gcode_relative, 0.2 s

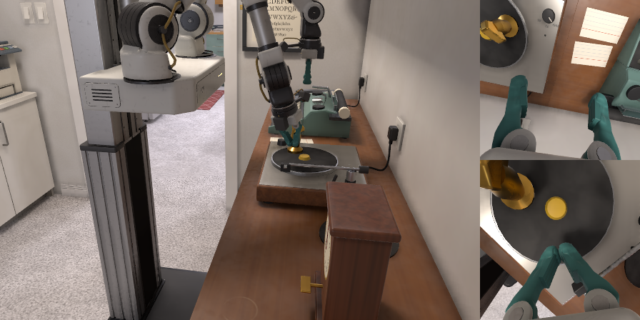R 384 -6 138, 27 17 -95, 90 -41 18, 0. L 413 222 271, 0 0 -100, 0 100 0, 72. Camera 404 -990 502, -16 90 -40, 99 17 0

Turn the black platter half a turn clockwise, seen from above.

T1 G91 G1 X4.9 Y-12.5 Z-14.9 A-2.7 B1.0 C5.1 S0.0
